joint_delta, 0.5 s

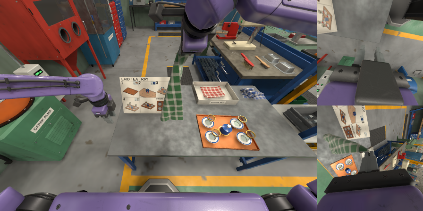R joints 157 31 69 103 79 92 -50, 489 -81 1395, 71 0 -71, 71 0 71, 2. L joints 160 37 19 122 -30 -69 -32, 421 239 1094, 0 0 -100, -100 1 0, 31. Torso joints 829. Base. Head 0 50. Camera 127 0 1541, 64 0 -77, 0 -100 0

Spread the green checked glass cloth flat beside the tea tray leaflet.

R500500500500500500500503 B500500500
